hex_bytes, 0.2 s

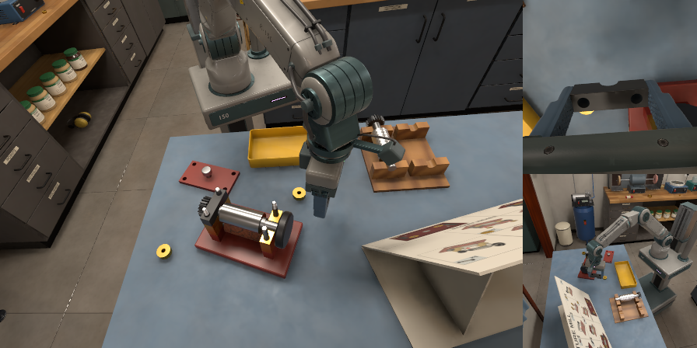R 65 447 301, -1 100 -1, -36 -1 -93, 71. Camera 548, -10 77 63, 99 12 0

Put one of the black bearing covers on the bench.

82A7CE99B80080080070B
